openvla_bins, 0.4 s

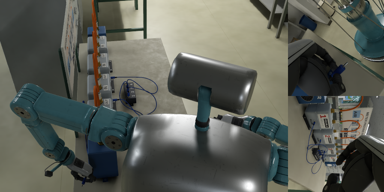R 332 108 1357, -4 4 100, -95 -30 -3, 13, tips 18 28 106, 17 67 107, 7 44 74. L -246 355 1372, -2 69 72, -99 -11 9, 0, tips 17 -37 105, 19 -57 107, 6 -45 62. Base. Camera 1204, -1 -78 -63

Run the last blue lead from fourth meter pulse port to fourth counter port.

128 128 128 128 128 128 35 128 128 128 128 128 128 128 128 128 190 134 120 101 92 101 0 128 128 128 128 128 128 128 128 128 128 128 128
